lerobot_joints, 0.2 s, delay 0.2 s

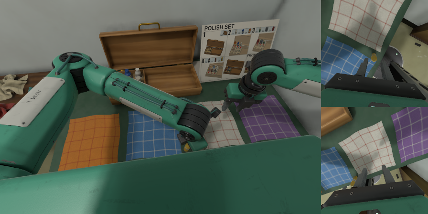R joints 58 78 -63 141 82 -92 74, 361 -326 953, 1 0 -100, -22 -98 0, 45. L joints 79 -5 -99 120 68 -82 52, 271 -149 894, 4 -16 -99, -96 -26 0, 39. Torso joints 636. Base. Head -8 58. Camera 122 -12 1413, 52 -7 -85, -14 -99 0
{"right_j1.pos": 57.9, "right_j2.pos": 78.1, "right_j3.pos": -62.7, "right_j4.pos": 140.8, "right_j5.pos": 82.1, "right_j6.pos": -91.9, "right_j7.pos": 73.6, "right_grip.pos": 41, "left_j1.pos": 78.9, "left_j2.pos": -4.6, "left_j3.pos": -99.4, "left_j4.pos": 120.0, "left_j5.pos": 68.4, "left_j6.pos": -82.2, "left_j7.pos": 51.7, "left_grip.pos": 35, "t1.pos": 636.4, "forward.pos": 0.0, "left.pos": 0.0, "turn_left.pos": 0.0, "pan.pos": -8.0, "tilt.pos": 57.9}

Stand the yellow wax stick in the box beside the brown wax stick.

{"right_j1.pos": 57.9, "right_j2.pos": 78.1, "right_j3.pos": -62.7, "right_j4.pos": 140.8, "right_j5.pos": 82.1, "right_j6.pos": -91.9, "right_j7.pos": 73.5, "right_grip.pos": 41, "left_j1.pos": 78.6, "left_j2.pos": -4.6, "left_j3.pos": -99.8, "left_j4.pos": 119.8, "left_j5.pos": 68.1, "left_j6.pos": -82.1, "left_j7.pos": 51.5, "left_grip.pos": 35, "t1.pos": 636.3, "forward.pos": 0.0, "left.pos": 0.1, "turn_left.pos": 0.0, "pan.pos": -8.1, "tilt.pos": 57.9}
